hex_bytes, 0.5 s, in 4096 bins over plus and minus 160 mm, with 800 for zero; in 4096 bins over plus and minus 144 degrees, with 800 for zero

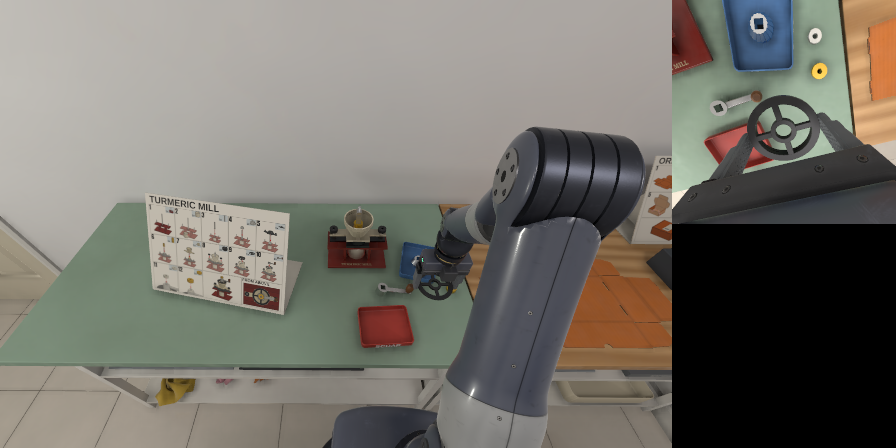R 264 663 428, 0 100 0, 100 0 -1, 93. Base. Camera 781, 0 71 70, 100 0 0

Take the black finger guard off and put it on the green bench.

69C963C78800800800482800800800
